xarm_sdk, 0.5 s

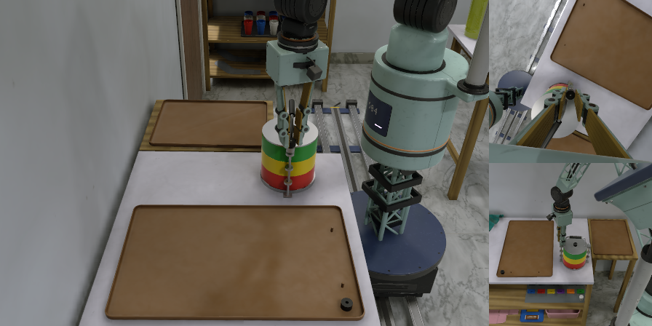R 583 236 194, 0 1 -100, 100 -6 0, 23. Base. Camera 1088 1149 867, -31 -75 -59, -92 38 0
arm.set_servo_cartesian([582.5, 235.9, 194.1, 179.7, -0.5, 86.4])
arm.set_gripper_position(111)
base.move(0.0, 0.0, 0.0)

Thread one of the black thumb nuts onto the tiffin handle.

arm.set_servo_cartesian([583.1, 235.8, 193.0, 179.8, -0.8, 86.7])
arm.set_gripper_position(59)
base.move(0.1, 0.2, 0.1)
